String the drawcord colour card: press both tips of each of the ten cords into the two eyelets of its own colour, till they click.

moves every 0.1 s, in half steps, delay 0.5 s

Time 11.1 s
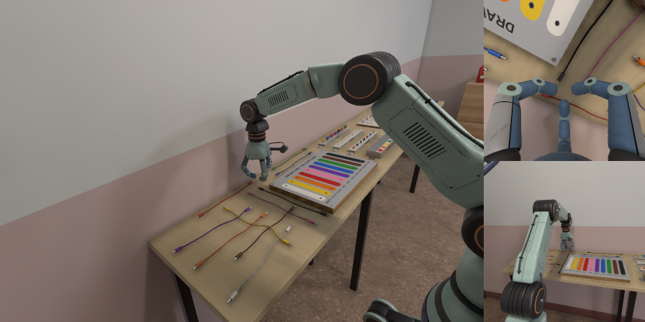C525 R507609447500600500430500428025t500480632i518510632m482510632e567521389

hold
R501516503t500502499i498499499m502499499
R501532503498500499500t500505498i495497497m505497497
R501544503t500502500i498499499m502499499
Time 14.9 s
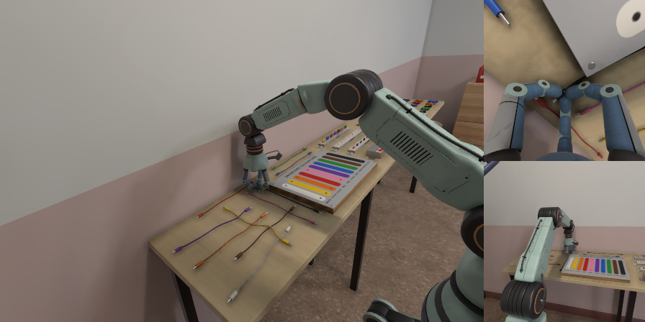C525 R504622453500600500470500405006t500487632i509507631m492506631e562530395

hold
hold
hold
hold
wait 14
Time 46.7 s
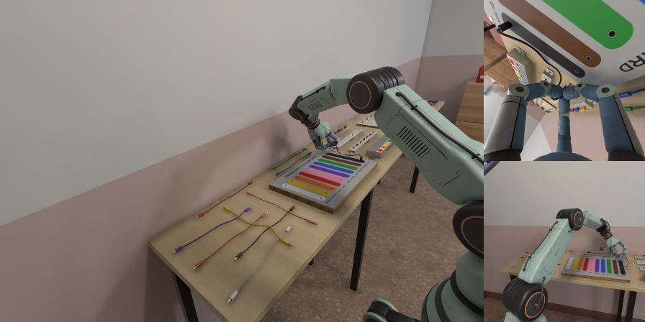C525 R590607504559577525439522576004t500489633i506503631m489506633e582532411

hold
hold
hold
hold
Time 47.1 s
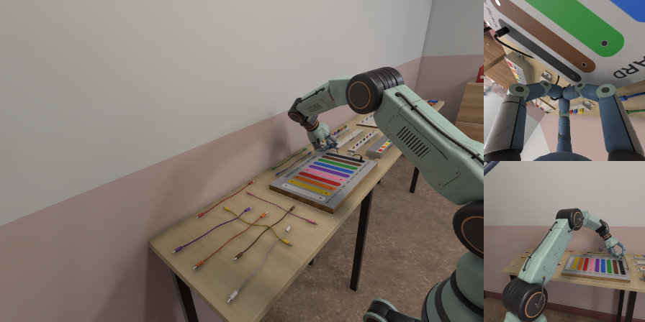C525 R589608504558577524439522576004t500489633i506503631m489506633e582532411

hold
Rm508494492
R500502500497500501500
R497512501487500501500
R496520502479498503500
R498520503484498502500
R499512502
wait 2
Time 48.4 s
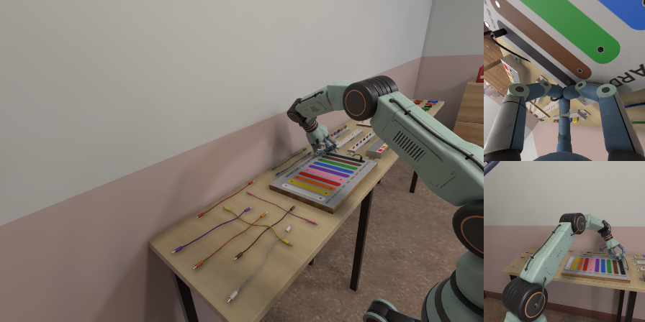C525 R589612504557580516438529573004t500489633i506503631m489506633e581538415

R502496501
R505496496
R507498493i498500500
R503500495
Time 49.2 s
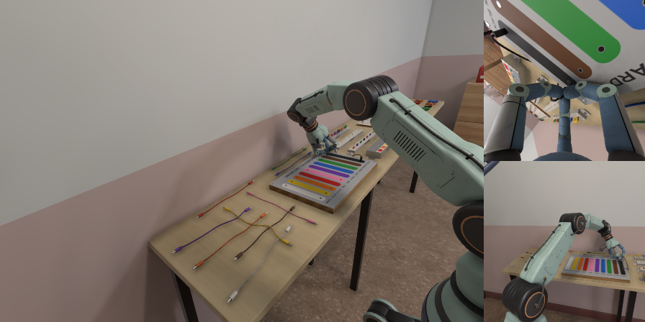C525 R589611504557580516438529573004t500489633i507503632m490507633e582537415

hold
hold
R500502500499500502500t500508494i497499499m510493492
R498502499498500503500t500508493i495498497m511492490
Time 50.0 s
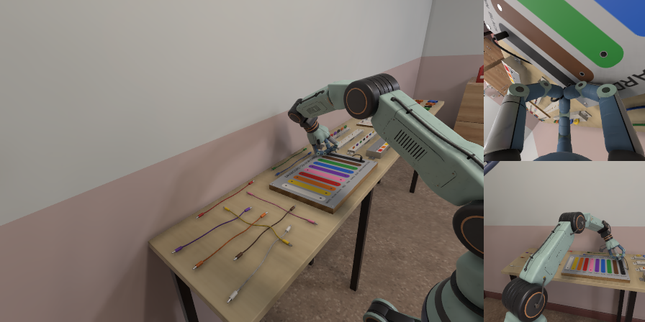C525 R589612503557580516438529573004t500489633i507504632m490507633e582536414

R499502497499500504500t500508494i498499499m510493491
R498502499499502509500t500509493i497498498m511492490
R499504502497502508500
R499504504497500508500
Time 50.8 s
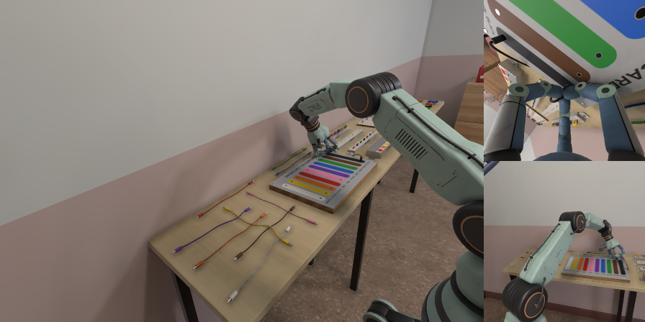C525 R589612502552584515437527573004t500489632i506504631m490507632e583536414

R501502498498500506500i498499500
Ri497498499
R500502500499500502500
R500502500499500502500
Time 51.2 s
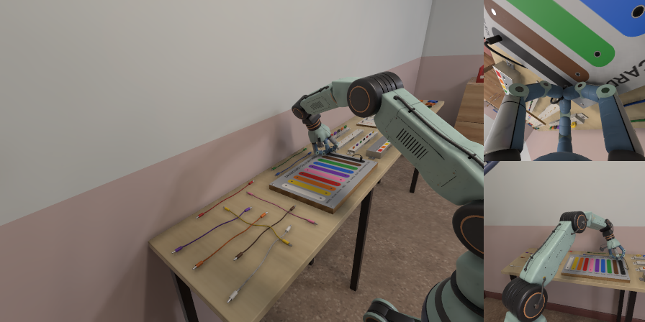C525 R588613503548587513435524572004t500489632i506504631m490507632e584535415

hold
hold
Rt500504497i499499500m505495496
Rt500501500i499500500m501500500
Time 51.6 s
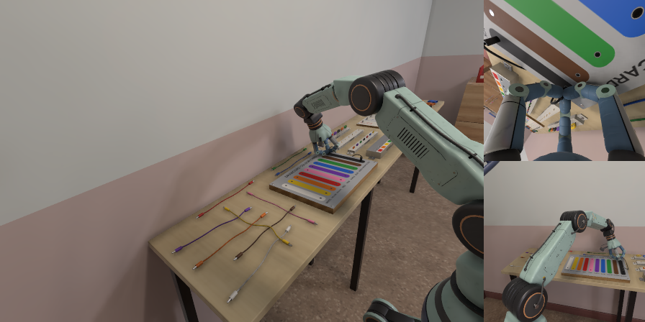C525 R588613502545588513434523572004t500489632i506503631m490507632e585535414

Rt500498500i502501500m498501500
Rt500495500i504502500m496502500
Rt500492500i509505501m493503500
Ri509505501
Rt500497500m498500500
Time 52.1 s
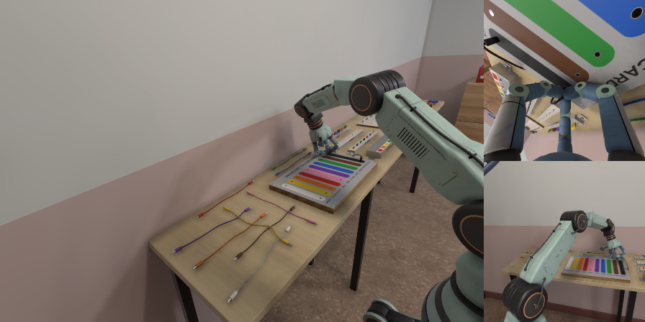C525 R588613502544589512434523572004t500489632i505503631m490507632e585535415

Ri506503501
R501500503500510507500i505503502
R503498502501528520500i505503502
R506498502503542528500i503502502
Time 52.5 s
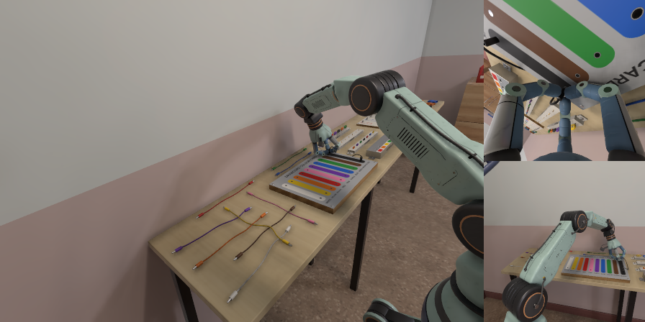C525 R588614502544589512434523572012t500484632i509505631m486509632e585535415

R506494502503546531500i500500501
R505494503502546533500i499499500
R505494503502544533500
R506494502502544533500
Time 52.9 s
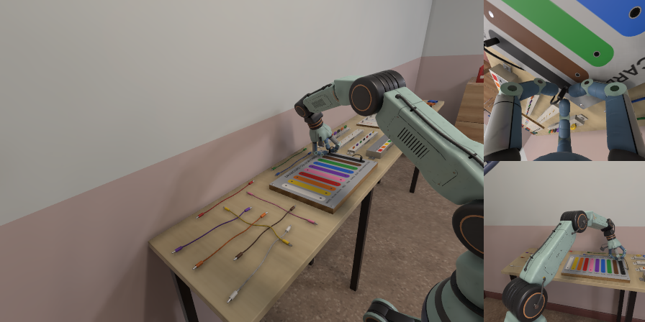C525 R588613503543590511436521574020t500481632i515509631m484510632e586535415

R507494500502546533500
R506496502501534524500
R503500502499516512500
R500502500
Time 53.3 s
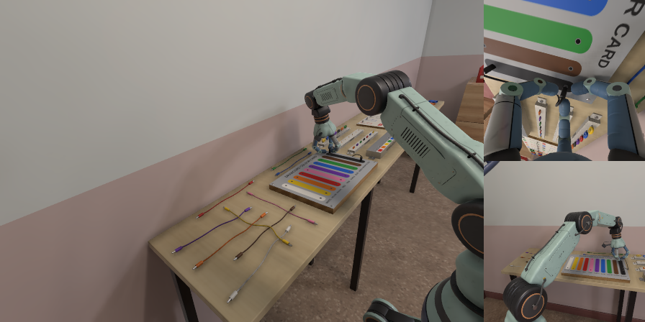C525 R589613503521598501464506593022t500481632i517510633m484509632e593535418

hold
hold
R500500500t500505500i495497499m504497500
hold
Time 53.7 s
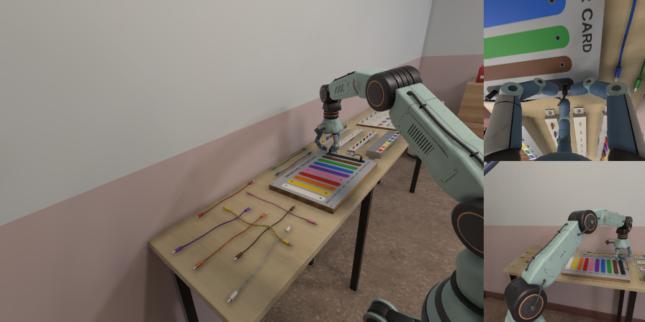C525 R590611503502600500489500599021t500481632i517509633m484509632e598534418

R499500502i495498500m504497500
Rt500504500i496498500m504498500
Rt500504500i496498500m504498500
Rt500504500i496497500m504498500
Rt500499500i496497500m504498500
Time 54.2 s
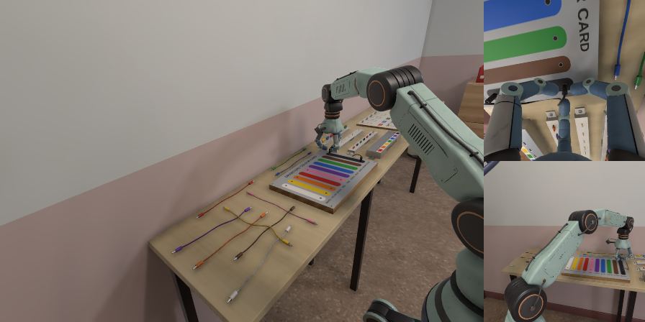C525 R590612503500600500491500600019t500482632i516509633m485509632e598534418

Rt500503498i496497497m504498497
Rt500511493i486492488m514492488
Rt500516488i481489481m519489481
Rt500513491i483490485m517490485
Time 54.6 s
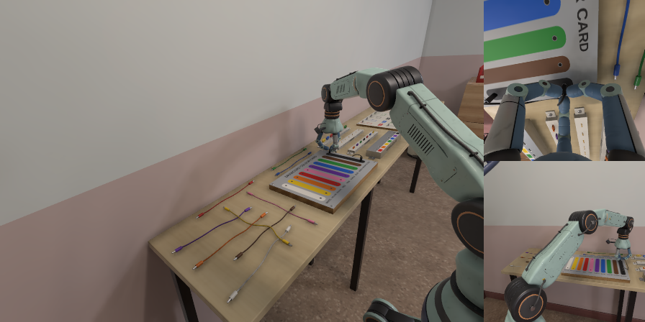C525 R589612503500600500491501600006t500489632i510506633m490505633e598534418

Rt500514490i483490484m517490484
hold
Ri482490484
R498502499
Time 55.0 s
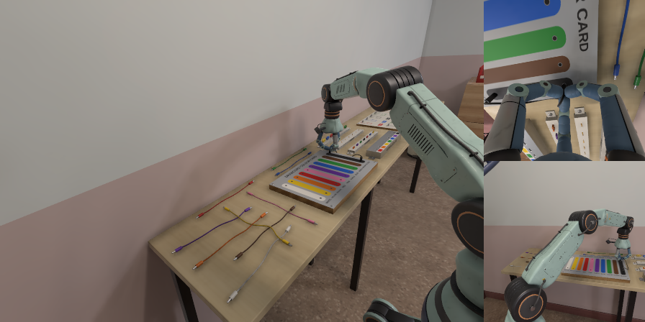C525 R589611503500600500491500600003t500490632i508505633m492505632e598534418

R498506499
R498510499t500514489i481489482m519489483
R498512499t500516488i479488480m521487480
R498514499t500517487i479487478m521487479
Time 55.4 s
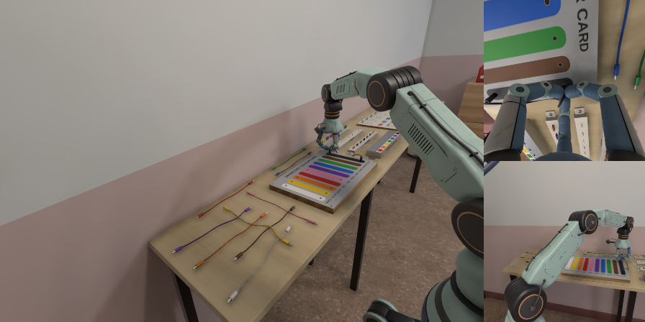C525 R589611503500600500491501600003t500490632i508505633m492505632e598534418

R498516499i478487477m522487478
R498518499t500517486
R500514500t500518486i477486476m523486477
R500516500
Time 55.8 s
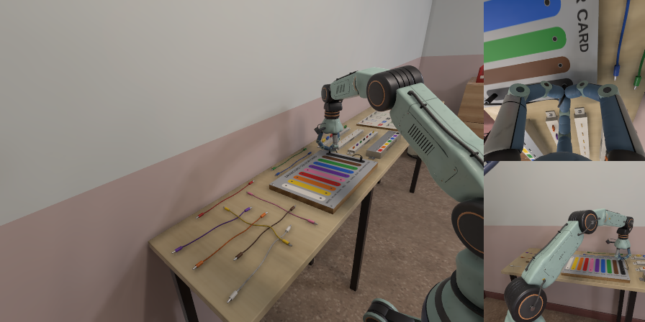C525 R589612503500600500491500600003t500490632i508505633m492505632e598534418

R500520500
R500522500
hold
hold
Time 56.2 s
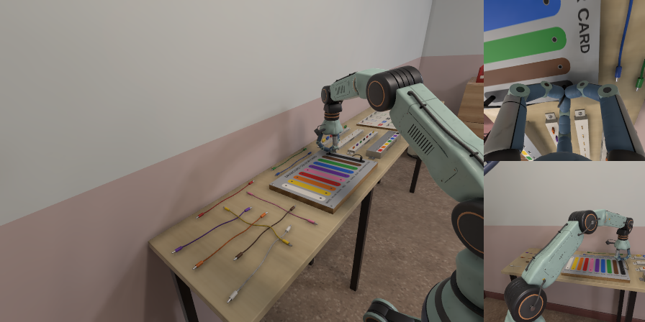C525 R589613503500600500491500600003t500490632i508505633m492505632e598534418

R500512500t500516487i479487478m521487479
R500504500t500506494i490493489m510493490
R500500500t500494500i504502498m496502499
R500498500t500489501i510505500m490505501
R498494499t500488502i511506501m489506501
R498490499t500493501i508504502m492504502
R498478499t500499500i503502501
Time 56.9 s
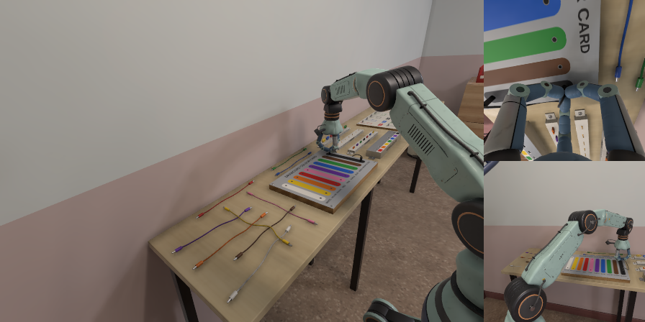C525 R589613503500600500491500600003t500490632i508505632m492505632e598534418

R498464496m500500501
R485450478499496502500i499500500
R470444459498490503500
R450460431497486505500m500500499
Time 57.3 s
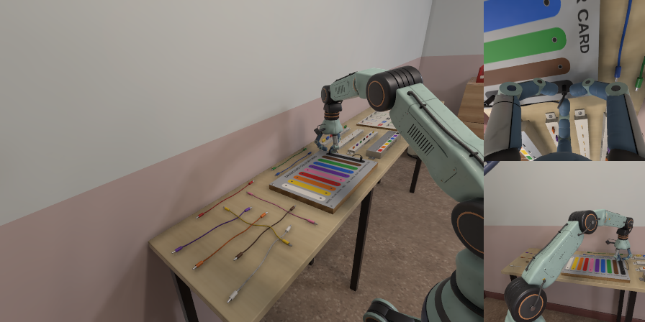C525 R589612503500600500491500600024t500479633i517510632m483510632e598534418

R433482410493482507500
R424496397492476509500
R424500397492474509500
R426500398492474509500
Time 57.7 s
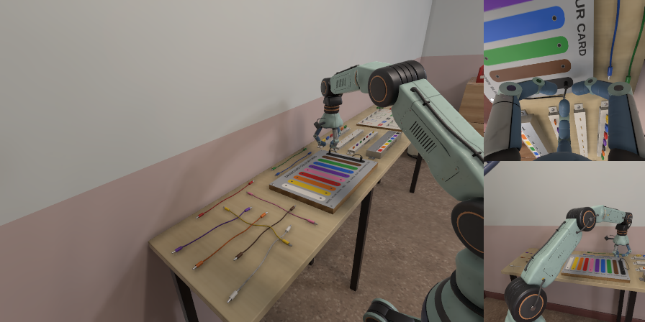C525 R586602498499600499487501599025t500480633i518510632m482510633e597528413

R426500398491472511500
R426500398491470513500
R424498397493470514500
R426498398492470516500
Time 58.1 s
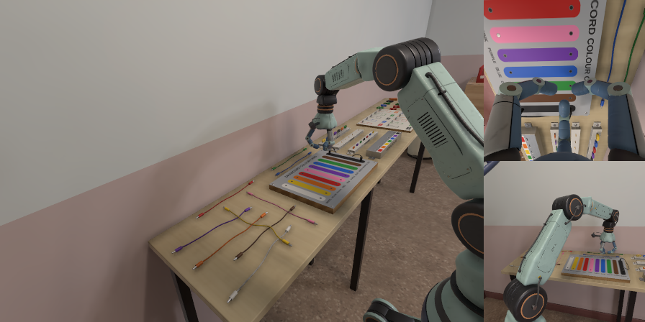C525 R572600480495600495473504596025t500480633i518510632m482510632e593517403

R426500398492468516500
R425502400492468516500
R425500400493468517500
R425500400495468518500
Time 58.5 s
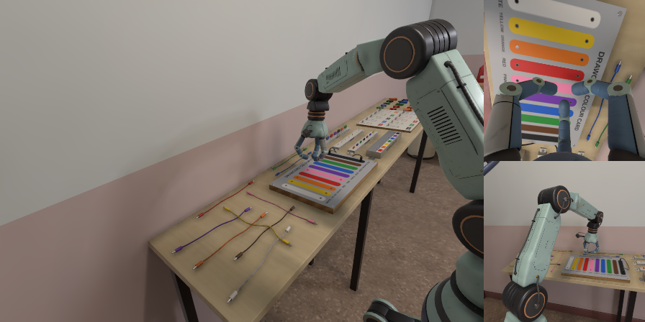C525 R555600458488599488453505588025t500480633i518510632m482510632e590509390

R425500400495470518500
R425500400495470518500
R425500400497472519500
R425500400497474519500
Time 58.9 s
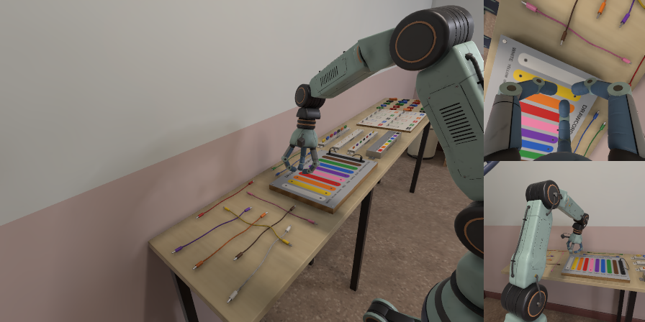C525 R538600435481596480433503574025t500480633i518510632m482510632e589504380

R423500399497474519500
R423500399497474519500
R425500403498476518500
R430506410499480516500
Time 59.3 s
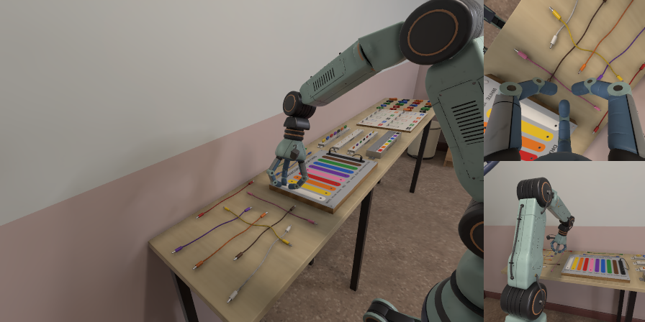C525 R520600410474592472417493555025t500480633i518510632m482510632e588501371

R438514420498484513500
R455530441499488512500
R469542463499492509500
R483542482498496506500
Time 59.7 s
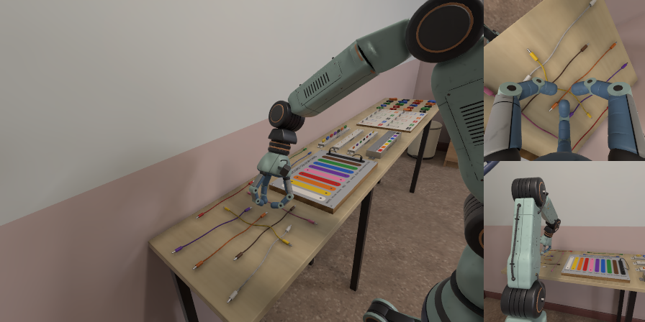C525 R505600390468588466410483540025t500480633i518510632m482510632e586500368

R492532494501498503500
R498518499
hold
hold
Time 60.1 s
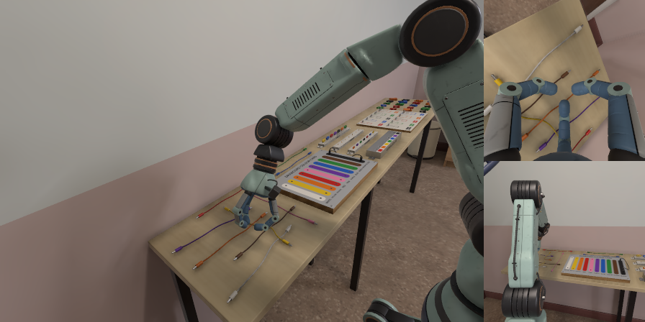C525 R494604375465586462408475530025t500480633i518510632m482510632e581502367

hold
R490512493499500502500t500502499i497498499m503498499
R480524487t500509495i489493493m511493493
R472536484t500504498i495497497m505497497
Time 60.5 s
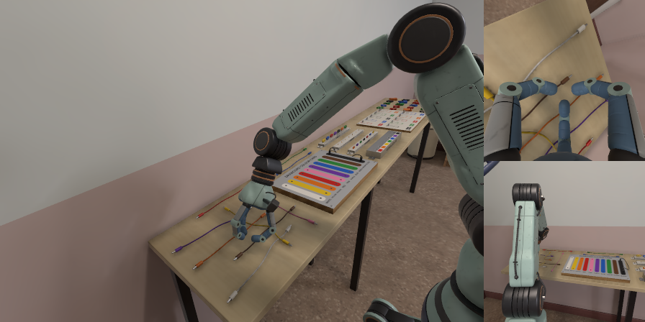C525 R492610373464585461408474528025t500480633i518510632m482510632e577504368

R473540482t500510495i488493492m512493492
R483534489t500497503i505503504m496503504
R495524497
R500514500
hold
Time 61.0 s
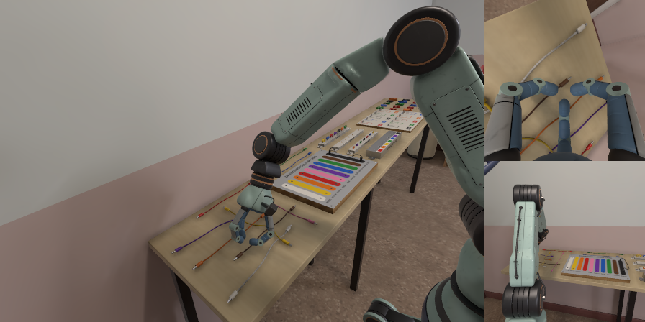C525 R490613372464585461408473528017t500483631i514508631m486508631e575505369

hold
Rt500505501i496498501m502498502
Rm503498501
R498502499t500505500
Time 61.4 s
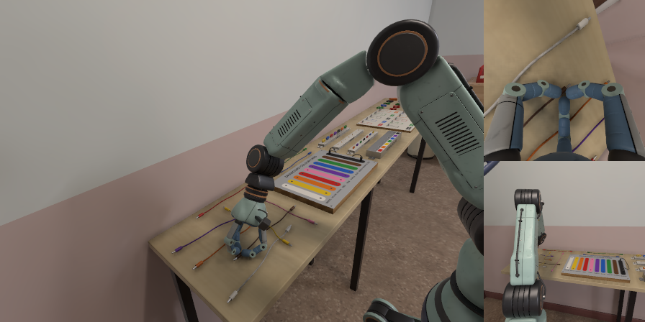C525 R486620369464585461408473528012t500485631i512507630m488507630e569509370

R498502499t500505500i495497500m504497500
Rt500505500i495497500m504497500
Rt500499500i495497500m500499500
Rt500502498i499499499m502498498
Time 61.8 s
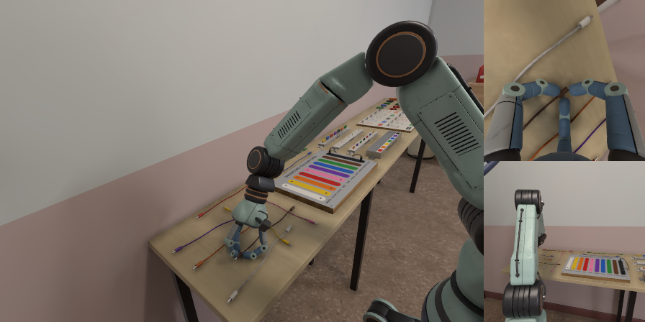C525 R486620370463585461408473528012t500487633i513507633m488508633e569509370

Rt500504496i497498497m505496495
Rt500506496
Rm506495495
Rt500504497i499500500m504495496
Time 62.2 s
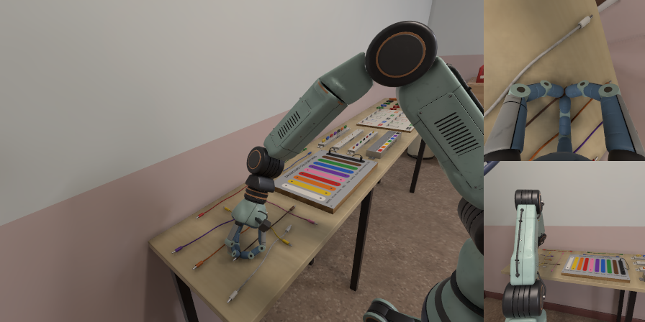C525 R486620369463585461408473528006t500490634i509505633m490507634e569509370

Ri500501501
hold
Rm504494496
hold
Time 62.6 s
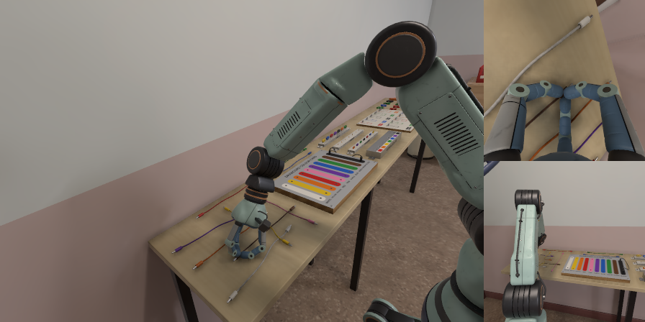C525 R486621369463585461408473528005t500489633i507504631m490508633e569509370

Rt500504497i501501502m504493496
hold
R500500500t500505496m505492494
R500494500t500506496i499499500m506492494
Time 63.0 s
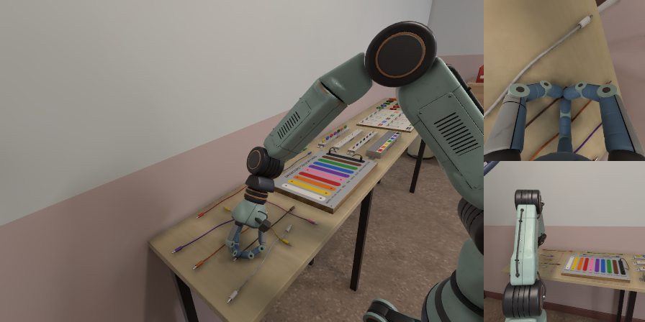C525 R486621369463585461408473528004t500490633i506504630m490508633e569509370

R502484501t500507496
R502476501m507493494
R500470500
R500464500
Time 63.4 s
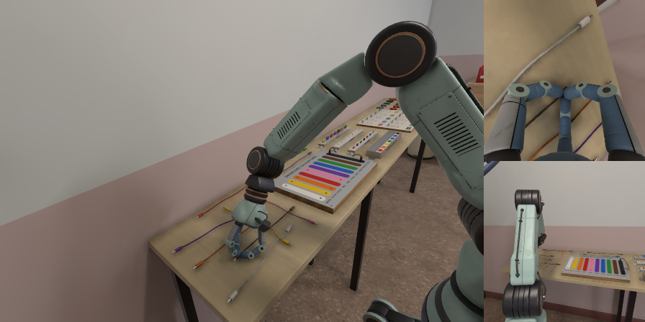C525 R486621369463585461408473528005t500489633i507504631m490508633e569509370

R500458500498502499500t500506495m507492493
R500452500497512493500
R502444501497524491500
R502426504494530487500
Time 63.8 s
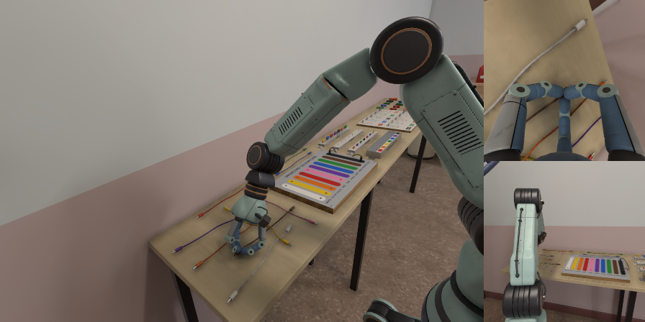C525 R486617370463585461408473528004t500490633i507504631m490507633e571508369

R503406507493534486500i500499501
R507390512493538486500
R517384521491542485500t500508494i499499500m509492492
R542404545489544483500i498498500m510491491
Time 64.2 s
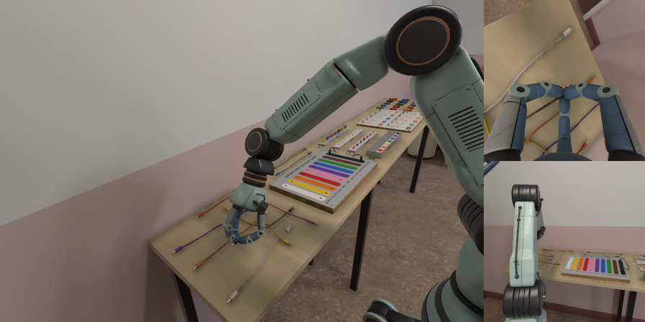C525 R486607370464585462409476534004t500490633i506504631m489506633e575505367

R566436567488546482500i498498499
R580462582487550484500
R584476587487552484500t499509493
R582474583487556484500
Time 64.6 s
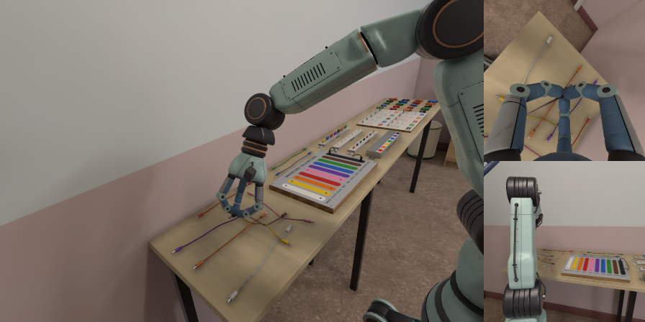C525 R488585372463587468420488559004t500490633i507504631m489506633e585499363

R571462571487558484500
R547448548484558485500
R525440528483560486500i499499500m510491490
R515444522483562486500
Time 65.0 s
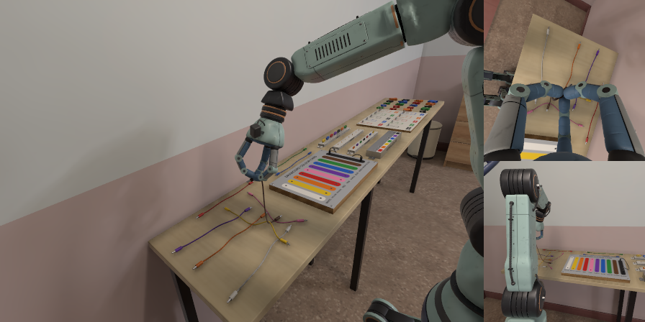C525 R505571389462589473450505586004t500490633i507504631m489506633e598494358

R515450524484562487500
R518454534482564488500
R525458545481566490500
R532470560479566491500
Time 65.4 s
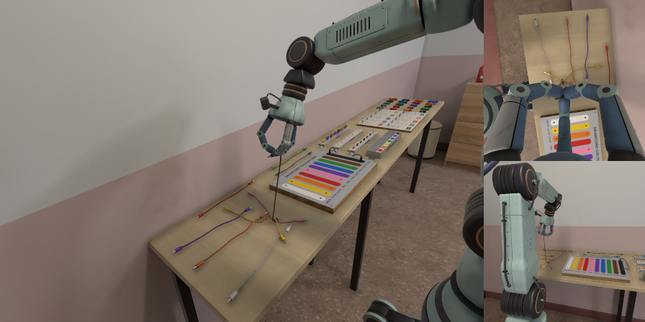C525 R516562400462590478487518598004t500490633i507504631m489506633e602493355

R539482569480566494500
R545492580480566494500
R550498591480566494500
R551502594479564496500
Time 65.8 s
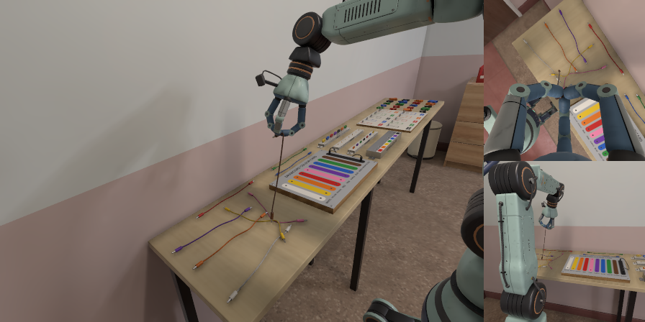C525 R520551406461591485535530589004t500490633i507504631m489506633e604493353

R549502590478564497500
R545502577478564497500
R540502567479564498500
R533504555478564500500
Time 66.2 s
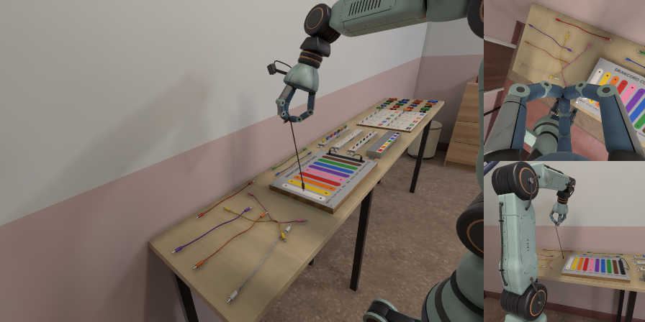C525 R529548422459591490573539555004t500490633i507504631m489506633e602493355

R525510543477560502500
R517522533479560503500
R513534520479558503500
R512550510478556505500
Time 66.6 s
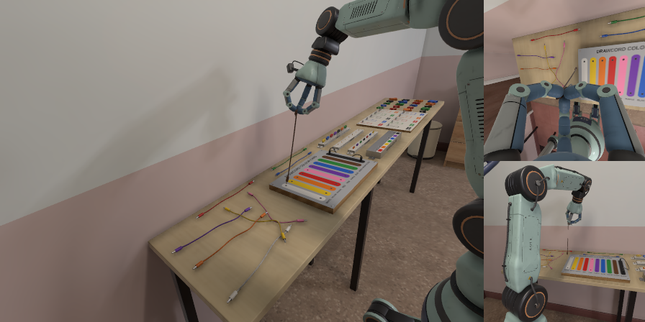C525 R540548443456590496590544501004t500490633i507504631m489506633e599496364

R519560508479554506500
R549556516479552506500
R583544526481550507500
R601534536481546507500
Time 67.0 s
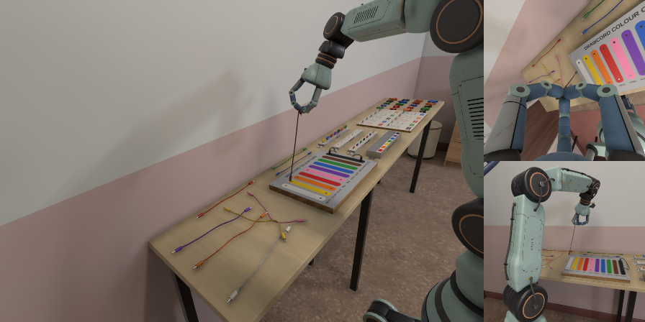C525 R544551450454589500581542459004t500490633i507504631m489506633e598496366

R604532538481544507500
R606538539482542510500t499508494m509492491
R604542535485536509500t499508493m510491490
R598554533485534509500t499508494m509492491
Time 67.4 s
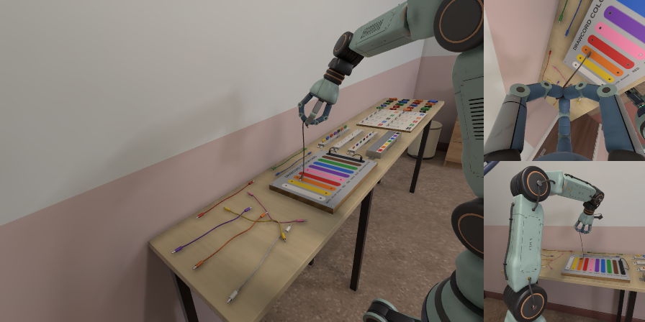C525 R552563453450587505555536425004t500490633i507504631m489506633e599496365

R590570531486530507500t500507495i500499501m508493492
R579584529491522506500m508493493
R568590524497514508500m508493492
R559590520501508506500t499508494i499499500m509492491
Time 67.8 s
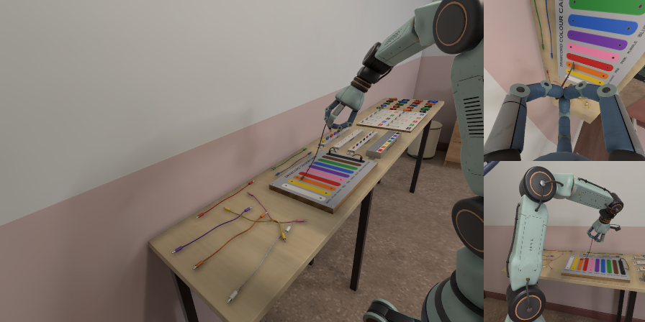C525 R578572462446584510522526406004t500490633i507504631m489506633e603497372

R549584516502502504500t500507495i500499501m508493493
R538572511502500504500
R528560509502500504500
R518544505502502504500
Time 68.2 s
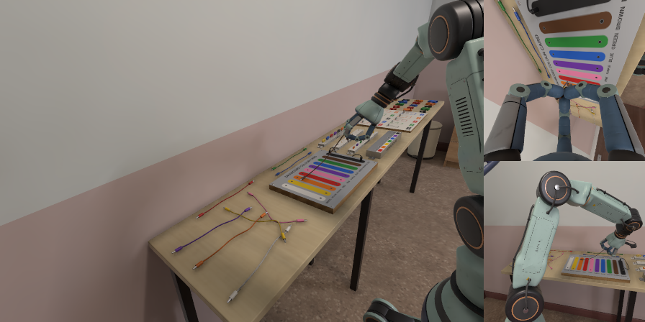C525 R594586468443581513505520402004t500490633i507504631m490506633e607500381

R512532503502500504500
R506516502
hold
hold
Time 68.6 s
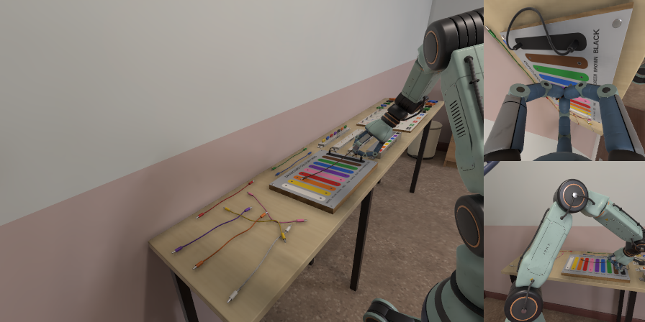C525 R604604472440578515502521402004t500490633i507504632m490506633e613507393

hold
hold
hold
hold
